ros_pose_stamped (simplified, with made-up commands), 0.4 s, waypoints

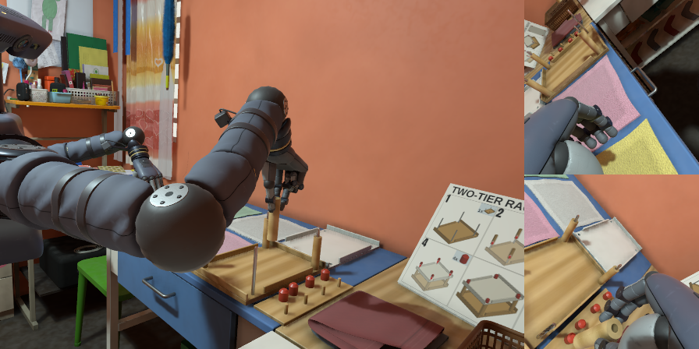R 496 -351 235, 0 0 -100, 94 35 0, 14, tips 16 31 124, 23 61 125, 7 58 126, -10 42 56, -22 42 51. L 488 245 103, 0 0 -100, -4 100 0, 50, tips 15 -15 124, 21 -79 125, 4 -79 125, -12 -80 122, -28 -82 109. Base. Camera -44 -883 432, 67 72 -18, 74 -67 7
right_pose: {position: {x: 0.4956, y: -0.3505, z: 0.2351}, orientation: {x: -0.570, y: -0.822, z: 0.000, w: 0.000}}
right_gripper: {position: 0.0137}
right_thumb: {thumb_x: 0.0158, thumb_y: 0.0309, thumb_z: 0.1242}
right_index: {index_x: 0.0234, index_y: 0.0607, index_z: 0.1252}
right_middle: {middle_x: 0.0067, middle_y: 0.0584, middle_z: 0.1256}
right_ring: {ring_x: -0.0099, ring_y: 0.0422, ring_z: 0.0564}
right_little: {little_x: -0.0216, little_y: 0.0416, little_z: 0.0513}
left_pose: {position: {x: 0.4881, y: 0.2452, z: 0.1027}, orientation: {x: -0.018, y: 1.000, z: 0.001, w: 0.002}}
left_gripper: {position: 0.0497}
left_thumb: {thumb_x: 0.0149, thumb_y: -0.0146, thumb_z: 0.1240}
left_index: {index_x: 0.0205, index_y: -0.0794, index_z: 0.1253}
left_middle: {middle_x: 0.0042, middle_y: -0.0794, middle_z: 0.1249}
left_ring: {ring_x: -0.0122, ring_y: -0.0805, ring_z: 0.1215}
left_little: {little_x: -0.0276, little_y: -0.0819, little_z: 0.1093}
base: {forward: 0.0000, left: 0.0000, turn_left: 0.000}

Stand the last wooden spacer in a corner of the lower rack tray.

right_pose: {position: {x: 0.4893, y: -0.3064, z: 0.2180}, orientation: {x: -0.570, y: -0.822, z: 0.000, w: 0.001}}
right_gripper: {position: 0.0005}
right_thumb: {thumb_x: 0.0158, thumb_y: 0.0450, thumb_z: 0.1202}
right_index: {index_x: 0.0224, index_y: 0.0537, index_z: 0.1232}
right_middle: {middle_x: 0.0057, middle_y: 0.0514, middle_z: 0.1226}
right_ring: {ring_x: -0.0099, ring_y: 0.0432, ring_z: 0.0554}
right_little: {little_x: -0.0210, little_y: 0.0407, little_z: 0.0521}
left_pose: {position: {x: 0.4885, y: 0.2449, z: 0.1026}, orientation: {x: -0.018, y: 1.000, z: 0.001, w: 0.002}}
left_gripper: {position: 0.0499}
left_thumb: {thumb_x: 0.0148, thumb_y: -0.0148, thumb_z: 0.1240}
left_index: {index_x: 0.0206, index_y: -0.0792, index_z: 0.1253}
left_middle: {middle_x: 0.0042, middle_y: -0.0793, middle_z: 0.1249}
left_ring: {ring_x: -0.0123, ring_y: -0.0803, ring_z: 0.1215}
left_little: {little_x: -0.0276, little_y: -0.0823, little_z: 0.1091}
